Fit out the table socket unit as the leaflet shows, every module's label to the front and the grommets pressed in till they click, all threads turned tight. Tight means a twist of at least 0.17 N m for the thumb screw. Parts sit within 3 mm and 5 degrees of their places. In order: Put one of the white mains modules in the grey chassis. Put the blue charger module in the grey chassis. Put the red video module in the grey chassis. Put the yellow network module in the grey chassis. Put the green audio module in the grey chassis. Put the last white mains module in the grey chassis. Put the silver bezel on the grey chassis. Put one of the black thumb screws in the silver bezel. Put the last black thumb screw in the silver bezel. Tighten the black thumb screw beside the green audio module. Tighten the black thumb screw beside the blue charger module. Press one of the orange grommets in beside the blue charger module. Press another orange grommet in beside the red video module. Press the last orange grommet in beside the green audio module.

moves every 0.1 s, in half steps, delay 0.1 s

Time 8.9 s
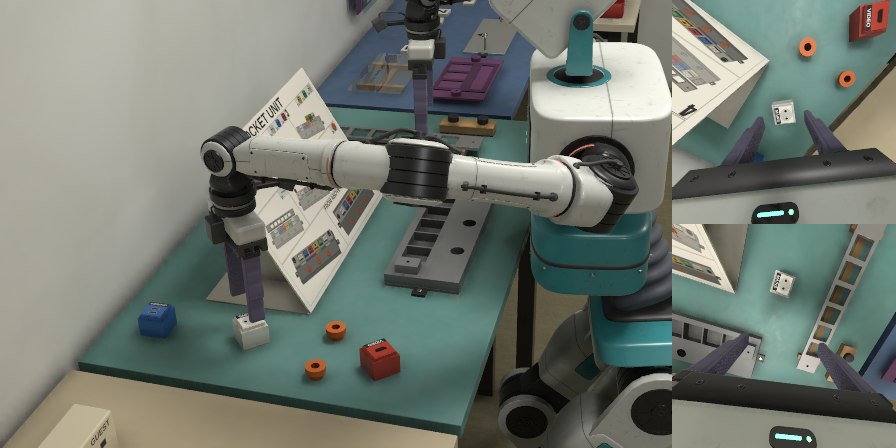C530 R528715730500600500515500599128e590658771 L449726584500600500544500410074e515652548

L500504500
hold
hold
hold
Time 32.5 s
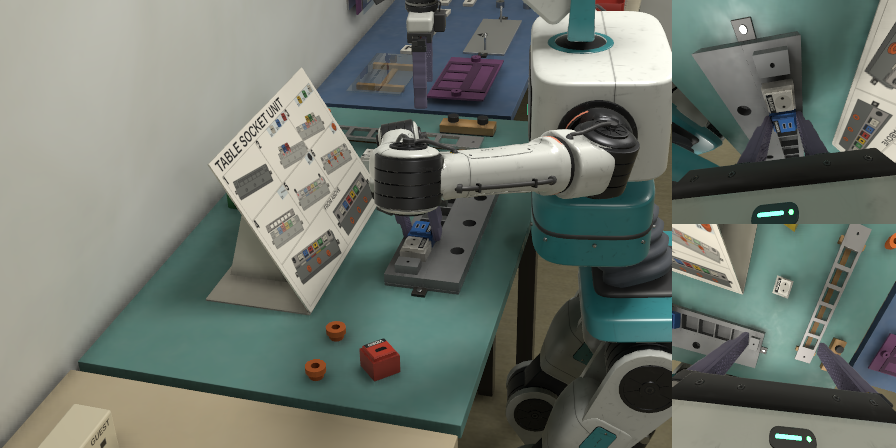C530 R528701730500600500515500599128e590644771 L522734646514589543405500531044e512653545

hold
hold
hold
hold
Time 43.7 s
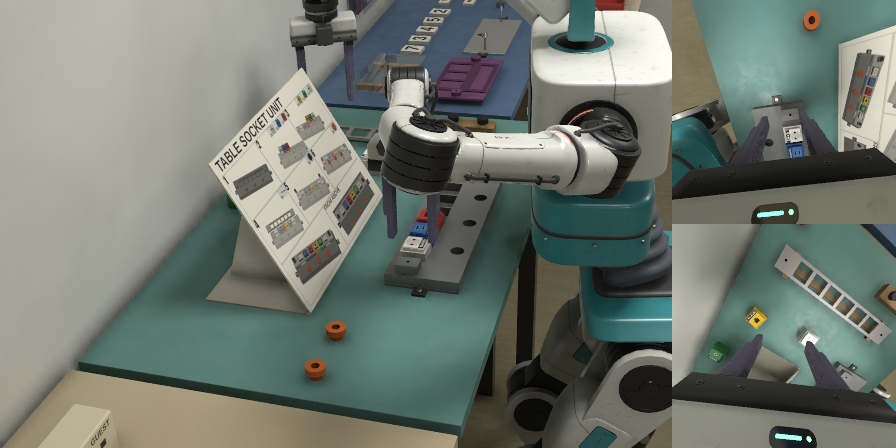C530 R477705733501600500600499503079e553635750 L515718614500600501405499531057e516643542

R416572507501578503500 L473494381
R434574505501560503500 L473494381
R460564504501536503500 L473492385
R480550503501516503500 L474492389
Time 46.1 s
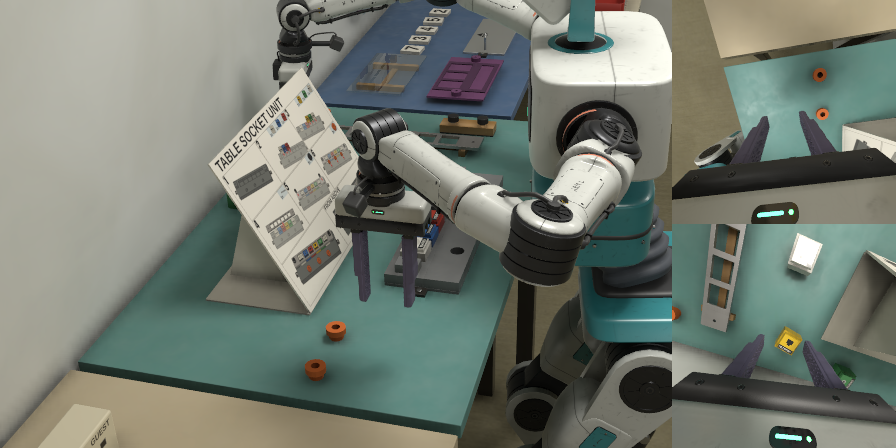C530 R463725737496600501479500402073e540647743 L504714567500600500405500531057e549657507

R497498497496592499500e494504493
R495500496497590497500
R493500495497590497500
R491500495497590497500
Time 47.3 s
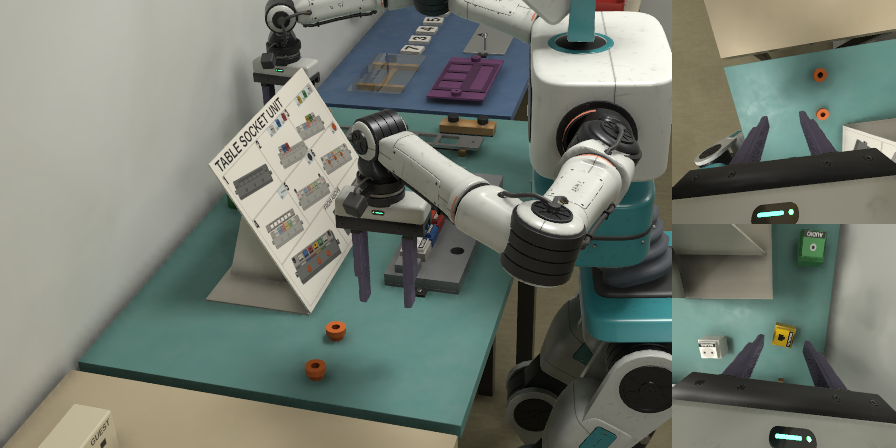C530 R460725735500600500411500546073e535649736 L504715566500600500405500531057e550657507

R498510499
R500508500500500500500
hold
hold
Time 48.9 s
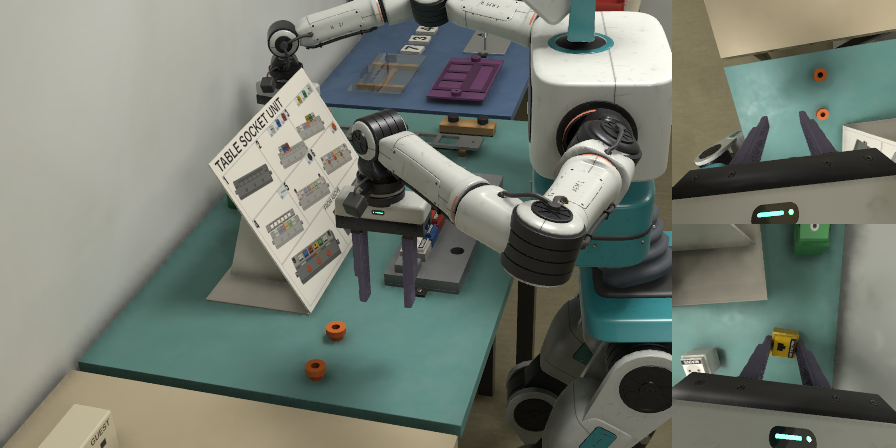C530 R460737735500600500414500550044e534655737 L504715567500600500405500531057e549657507

R500500500500500500490
R500500500500500500490
R500500500500500500490
hold
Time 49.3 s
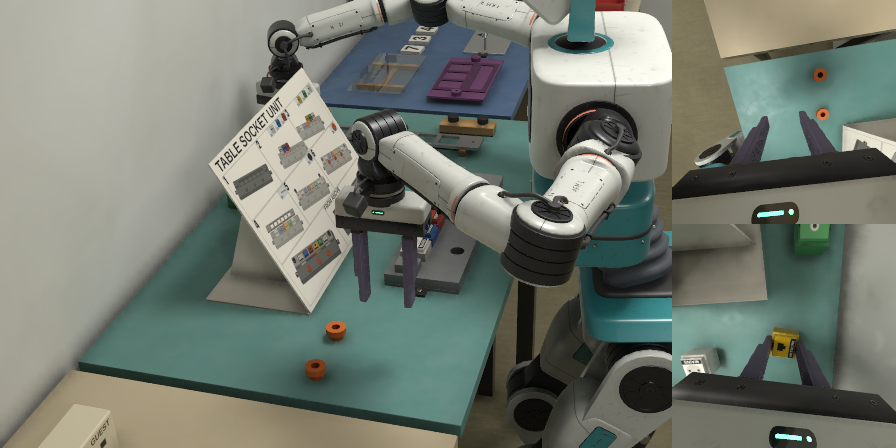C530 R460737735500600500414500550044e534655737 L504715567500600500405500531057e549657507

hold
hold
hold
hold
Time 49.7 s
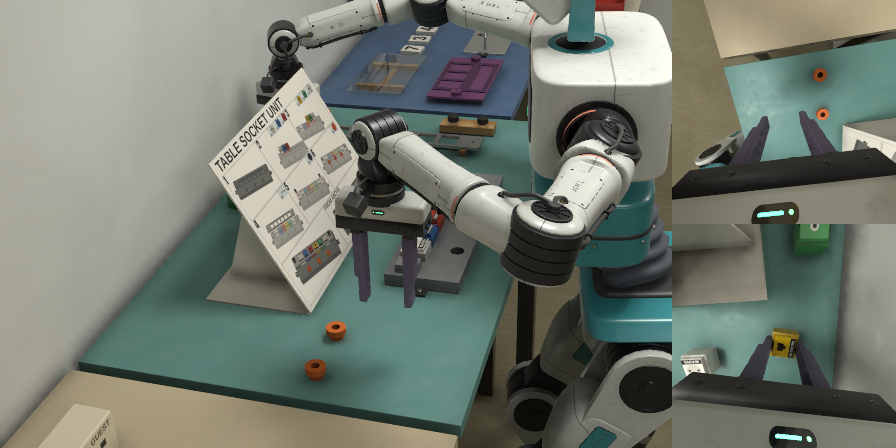C530 R460737735500600500414500550044e534655737 L504715567500600500405500531057e549657507

hold
hold
R500486500
R503468499500498500500
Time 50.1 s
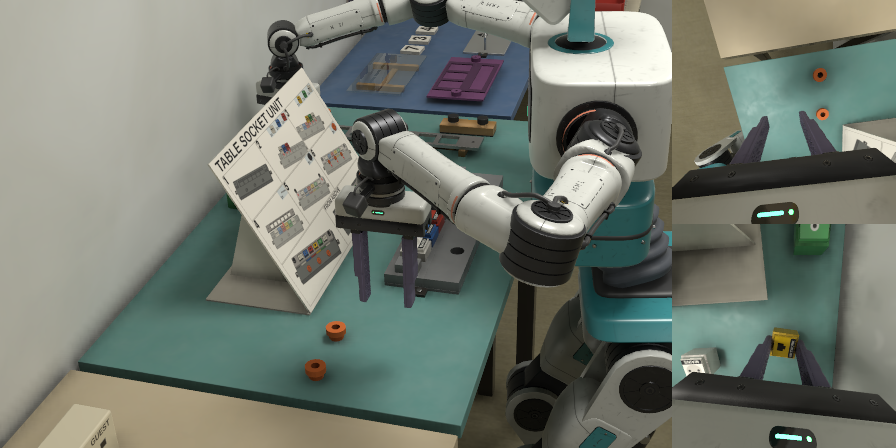C530 R460737735500600500414500550044e534655737 L504715567500600500405500531057e549657507

R513442499500486500500
R530424499500470500500
R555416497500448500500
R575420494500428500500
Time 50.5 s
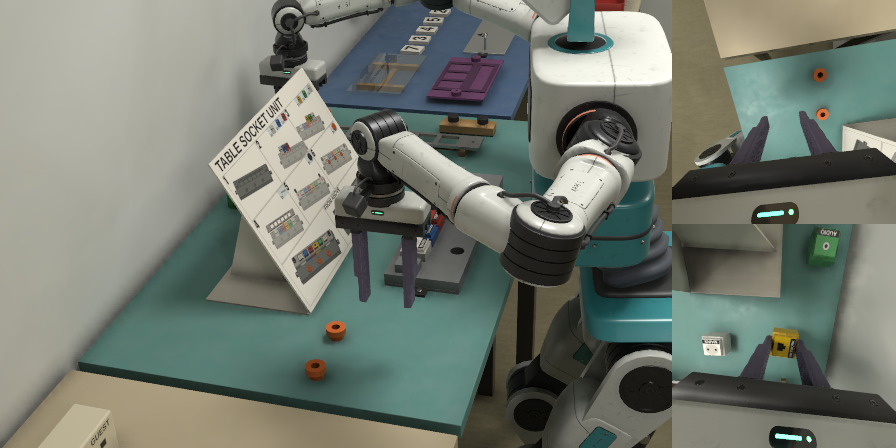C530 R466721734499600501404499529044e541644743 L504715567500600500405500531057e549657507

R584432487499418497500
R584444481499416497500
R579458472501414498500e557476537
R573470459501412498500
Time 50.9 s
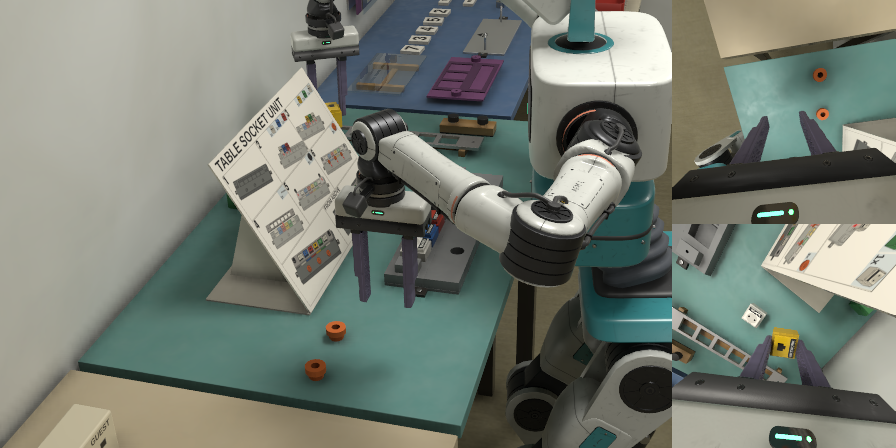C530 R482709731499600500403499475044e553639752 L504715567500600500405500531057e549657507

R569480447501412498500
R564488439499414497500
R560496433500414496500
R557502430499414497500e504496501
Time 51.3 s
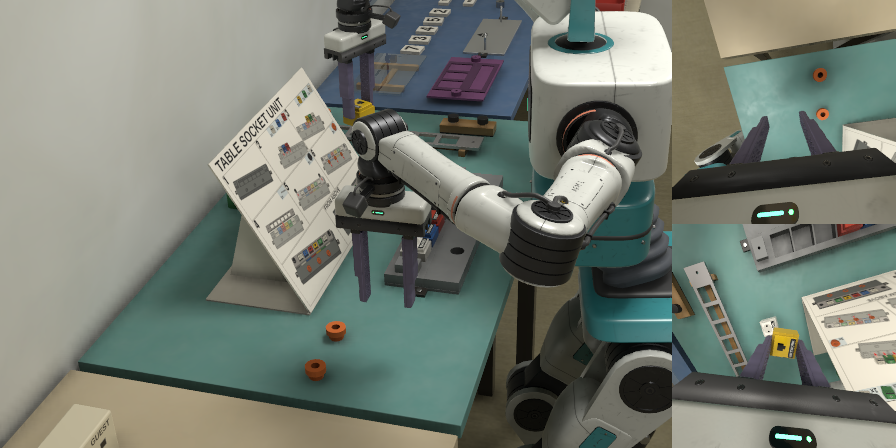C530 R497705719499600501439500421044e561636757 L504715567500600500405500531057e549657507

R556506427499414497500e499494497
R554508424498414499500
R553514424498414499500
R551516423501416498500
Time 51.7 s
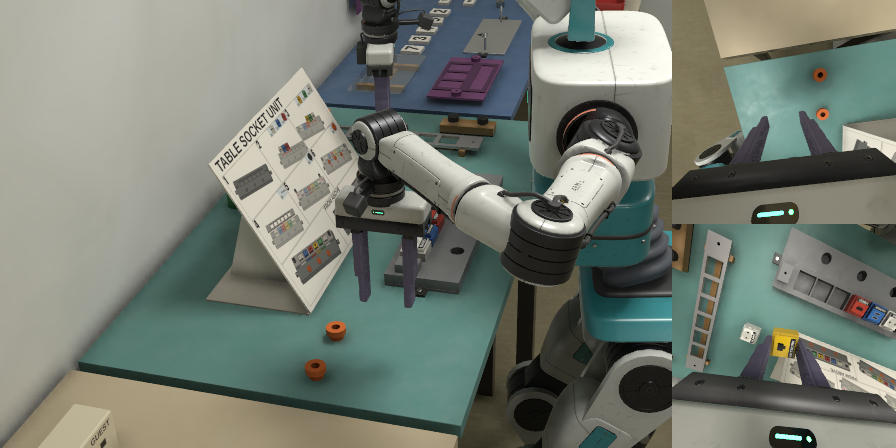C530 R509707703499600500501500400044e561636757 L504715567500600500405500531057e549657507

R551520421501416498500
R549522420498414499500e468498473
R551528423498414499500e465498469
R550534425498416499500e458504465
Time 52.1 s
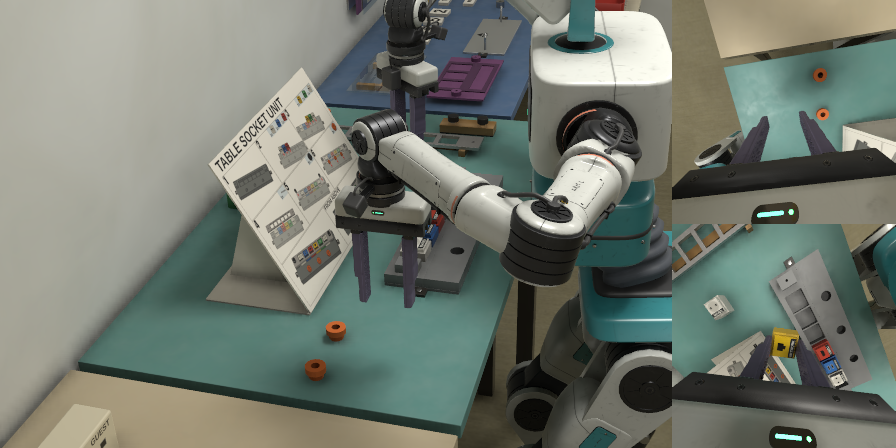C530 R520711685499600501561501421044e555636752 L504715567500600500405500531057e549657507

R545542432499426497500e455510461
R537548443498438499500
R525548462498458499500
R514544480498476499500
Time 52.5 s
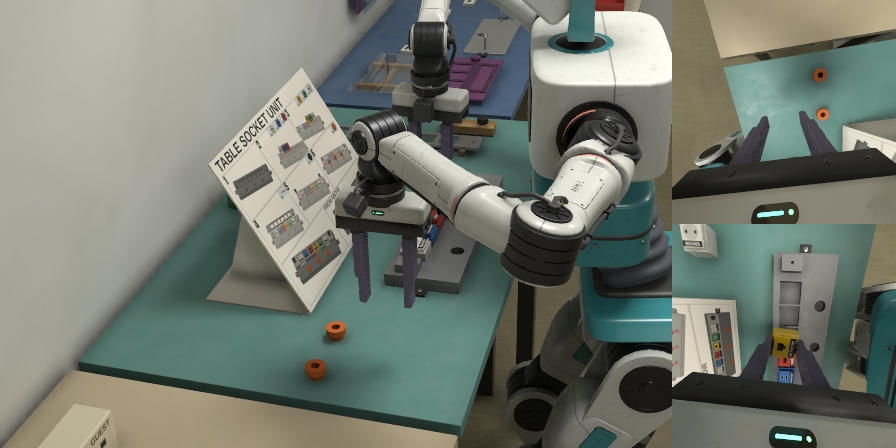C530 R529721672500600500593500463044e545637744 L504715566500600500405500531057e549657507

R507534492
R501524498500498500500
R500516500
R500512500
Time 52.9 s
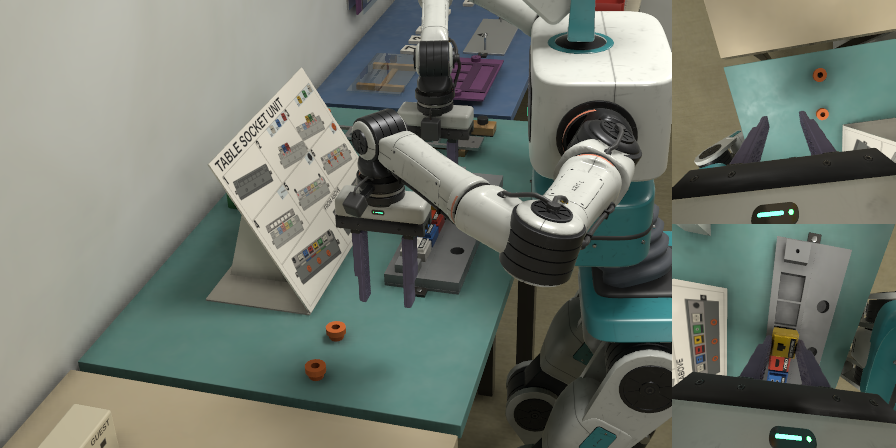C530 R530728670500600500595500470044e541641742 L504714567500600500405500531057e549657507

hold
R500504500
hold
R500500500
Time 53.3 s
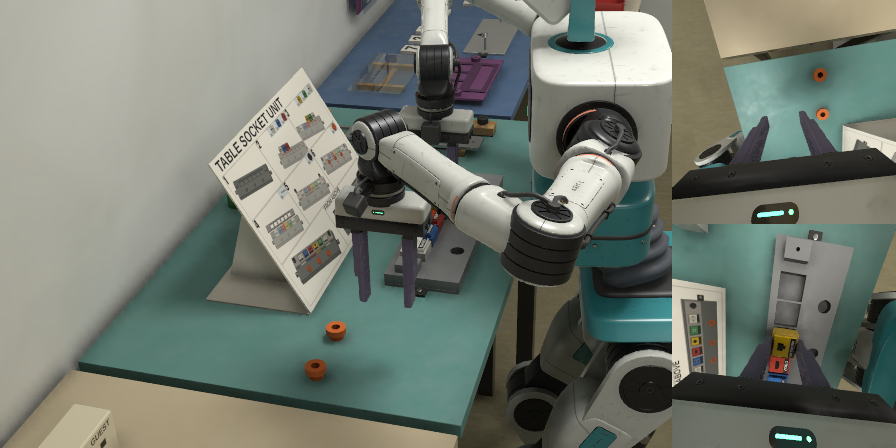C530 R530729670500600500595500469044e541642742 L504715567500600500405500531057e549657507

hold
hold
R498502499
R498506499
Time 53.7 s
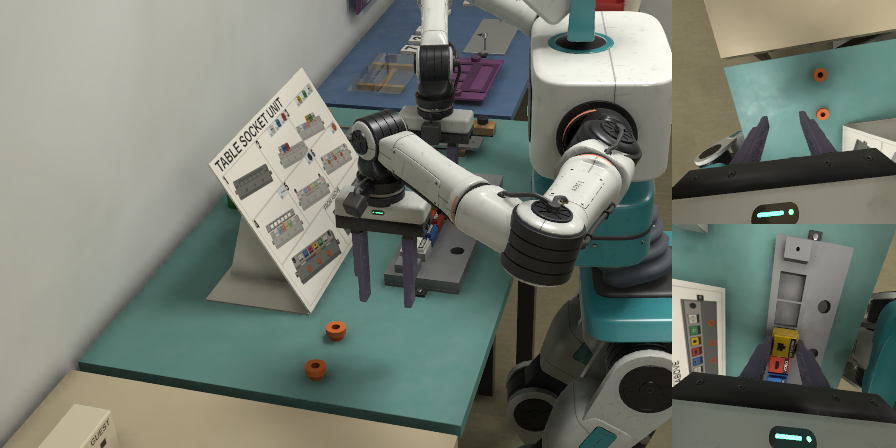C530 R530729670500600500595500469044e541642741 L504715567500600500405500531057e550657507

R498508499
R498510499
R500510500
R500510500
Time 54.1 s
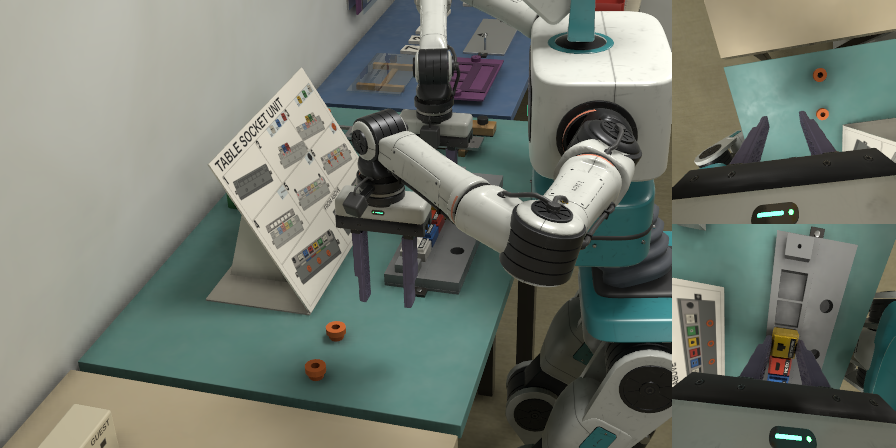C530 R529731670500600500595500469044e540643741 L504715567500600500405500531057e550657507

R500510500
R500510500
R500508500
R500508500
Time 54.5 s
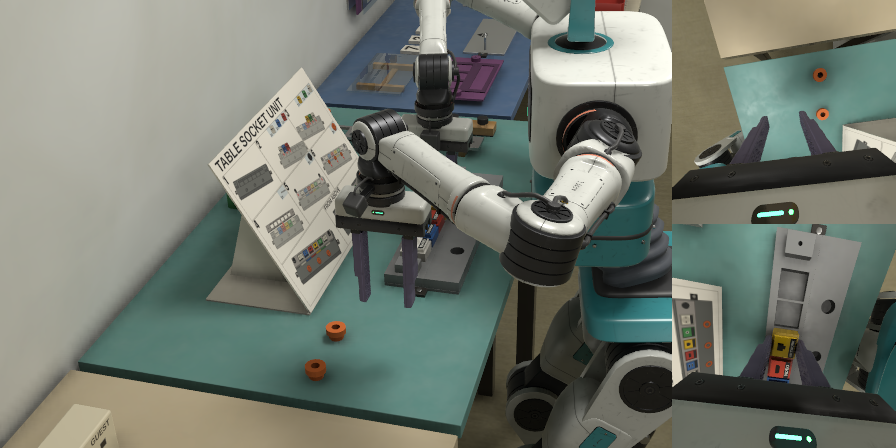C530 R529734670500600500595500469044e539644741 L504715567500600500405500531057e550657507

R500510500
R500510500
R500506500500500500513
hold
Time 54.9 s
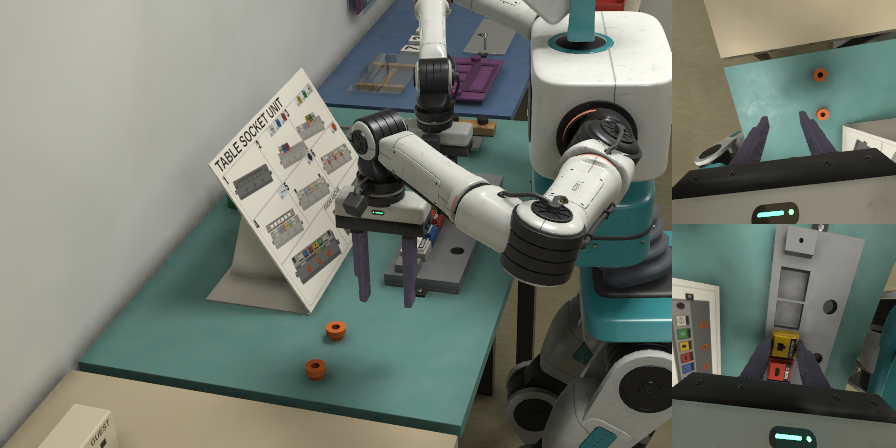C530 R529736670500600500595500469044e539645741 L504715567500600500405500531057e550657507

R500502500
hold
hold
hold
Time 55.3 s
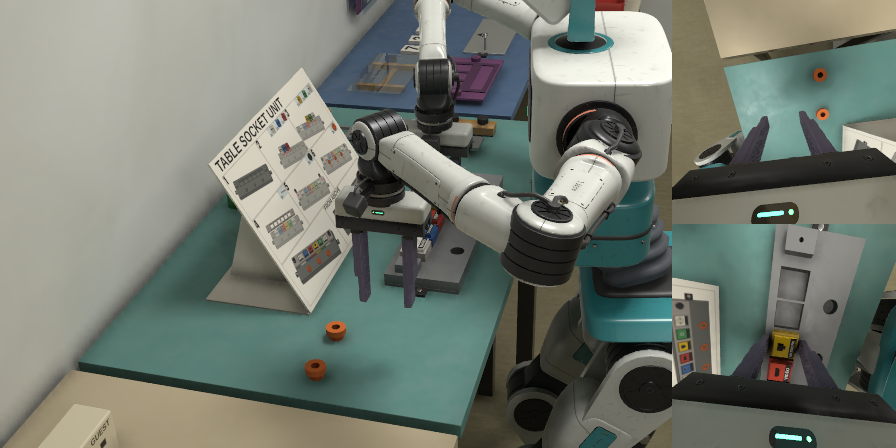C530 R529736670500600500595500469057e539646741 L504715567500600500405500531057e549657507

hold
hold
R500484500
R499466504500502500500e512478507
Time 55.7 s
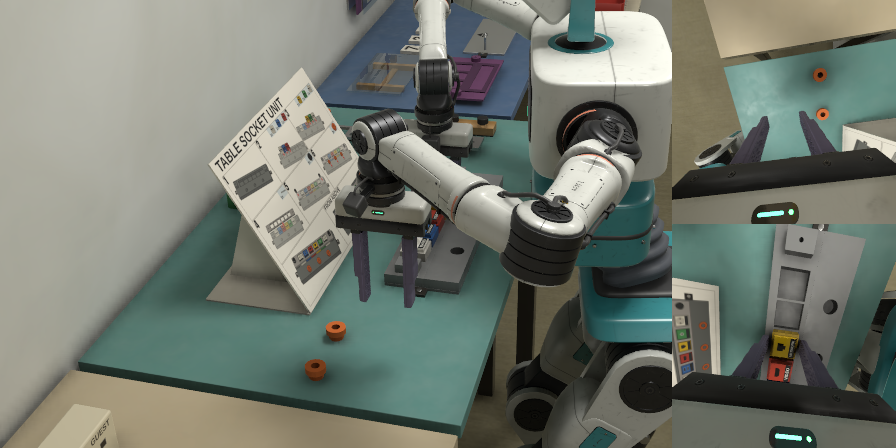C530 R530736670500600500595500469057e539646741 L504715567500600500405500531057e549657507

R493444519501516498500e526466516
R483430539503532497503
R468432567507554494500
R460446589507574492504
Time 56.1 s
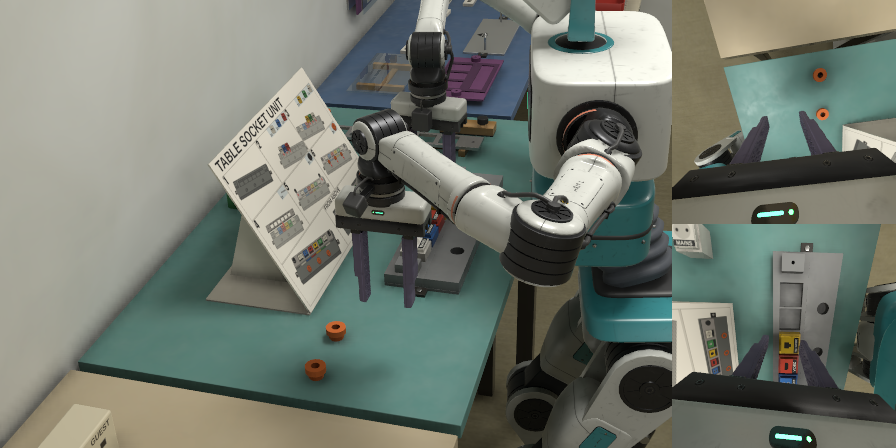C530 R527723676502600502588499453057e544640744 L504715566500600500405500531057e550657507

R455462603508584490500
R452476604507588488500e540500535
R449484600505588487500
R446488597503588486503
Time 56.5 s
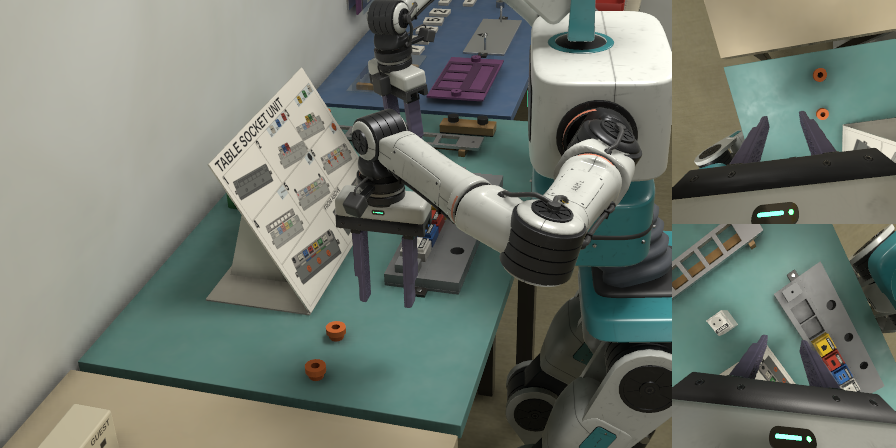C530 R517715698512599501542496409061e555639754 L504715567500600500405500531057e550657507

R441492593501588487500
R435496587498588489500
R427498575496588488500
R417500561496588488503e472508483
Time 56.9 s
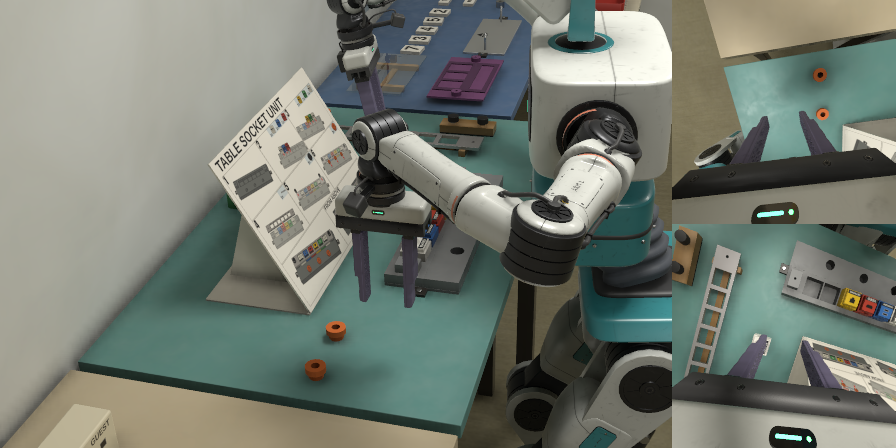C530 R504713718519597489476493403064e558642758 L504715567500600500405500531057e550657507

R405502541493586489500e458510471
R393502522492586493500e450512462
R382504500491588496500
R374504482490588498503
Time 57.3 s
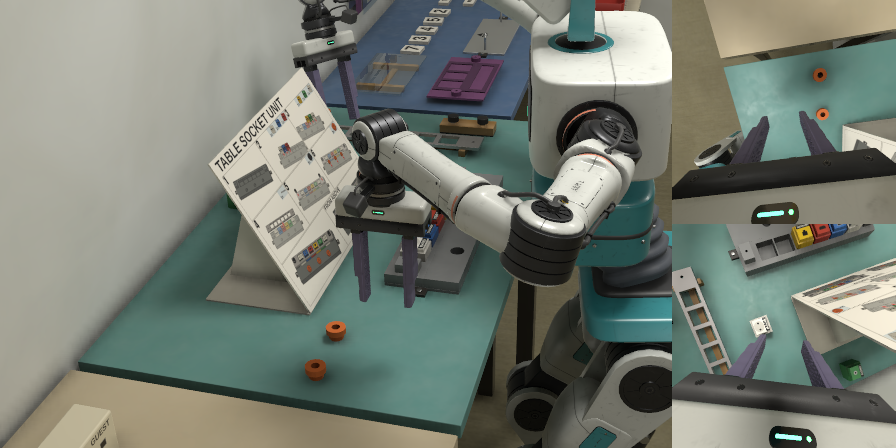C530 R483713726514595470420493440067e550645753 L504715567500600500405500531057e550657507

R374506465489582500500
R378508454489576502500
R388510447490570505500
R399512440492562505500
